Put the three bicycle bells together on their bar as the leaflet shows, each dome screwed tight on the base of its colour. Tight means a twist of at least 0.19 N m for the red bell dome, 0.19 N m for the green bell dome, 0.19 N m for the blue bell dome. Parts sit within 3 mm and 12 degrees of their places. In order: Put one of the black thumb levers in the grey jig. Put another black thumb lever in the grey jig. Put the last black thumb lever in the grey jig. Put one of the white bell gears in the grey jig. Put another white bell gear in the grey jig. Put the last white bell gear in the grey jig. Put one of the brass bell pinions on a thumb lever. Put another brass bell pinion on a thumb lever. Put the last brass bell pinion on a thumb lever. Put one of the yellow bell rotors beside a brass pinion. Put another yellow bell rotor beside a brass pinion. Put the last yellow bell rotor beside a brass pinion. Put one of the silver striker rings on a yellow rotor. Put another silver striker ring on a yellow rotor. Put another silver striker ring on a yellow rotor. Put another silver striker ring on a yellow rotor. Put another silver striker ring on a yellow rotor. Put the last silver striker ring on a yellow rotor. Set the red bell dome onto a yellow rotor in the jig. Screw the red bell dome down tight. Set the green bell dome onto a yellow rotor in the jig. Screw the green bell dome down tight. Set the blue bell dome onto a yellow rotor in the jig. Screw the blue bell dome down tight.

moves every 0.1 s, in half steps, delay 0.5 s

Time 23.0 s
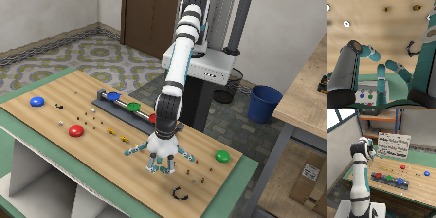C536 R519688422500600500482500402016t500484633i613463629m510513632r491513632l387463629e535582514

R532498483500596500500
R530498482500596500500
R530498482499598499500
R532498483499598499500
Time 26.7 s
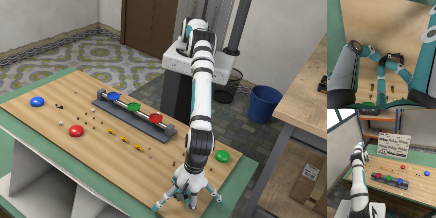C536 R542702404501600500478500598016t500484633i613463629m510513632r491513632l387463629e545608502

R499500501
hold
hold
R499494504
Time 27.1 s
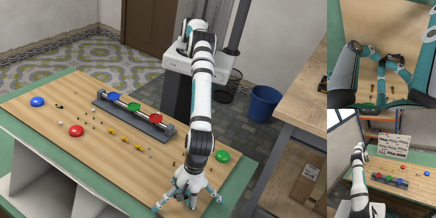C536 R542703404501600500478500598016t500484633i613463629m510513632r491513632l387463629e545608502

R500488506
hold
hold
hold
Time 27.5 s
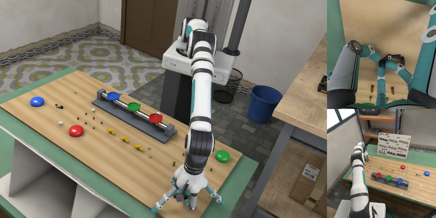C536 R542703404501600500478500598016t500484632i613463629m509513632r490513632l387463629e545609502

Rt500502500m499499500r501499500
Rt500505500m497496500r503496500
Rt500505500
Rt500505500m497496500r503496500
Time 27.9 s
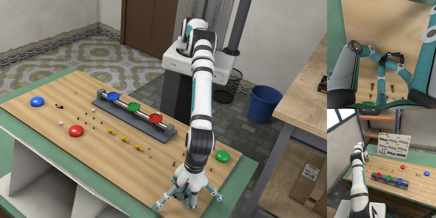C536 R542701405501600500478500598016t500484633i613463629m510513633r491513632l387463629e545607502

Rt500505500m497496500r503496500
Rt500505500m497496500r503496500
Rt500501499m499499499r501499499
Rt500503497i498501502m498498497r502498497l502501502
Rt500504496i495502505m497497496r503497496l505502505
Ri494502505l506502505
